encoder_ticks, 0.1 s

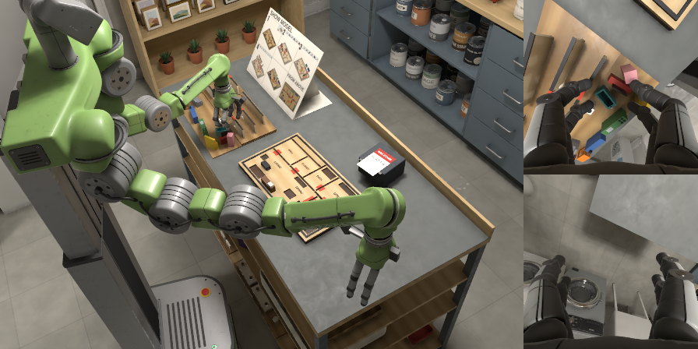R joints 26 53 29 29 123 145 56, 624 -466 298, 0 0 -100, 76 64 0, 126, tips 18 -74 147, 18 74 147, -18 74 147, -18 -74 147. L joints 36 -26 83 40 42 -121 53, 400 428 100, 0 -1 -100, -66 -75 1, 53, tips 18 35 147, 18 -35 147, -18 -35 147, -18 35 147. Torso joints 796. Base. Camera 327 -1055 1353, 8 68 -73, 97 -21 -10
2349,2653,2379,2380,3443,3696,2684,126,18,-74,147,18,74,147,-18,74,147,-18,-74,147,2460,1754,2991,2507,2522,674,2656,53,18,35,147,18,-35,147,-18,-35,147,-18,35,147,796,0,0,2048

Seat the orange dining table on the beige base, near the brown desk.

2349,2652,2380,2380,3442,3697,2683,126,18,-74,147,18,74,147,-18,74,147,-18,-74,147,2564,1796,2971,2480,2509,686,2656,53,18,35,147,18,-34,147,-18,-35,147,-18,34,147,796,0,0,2048
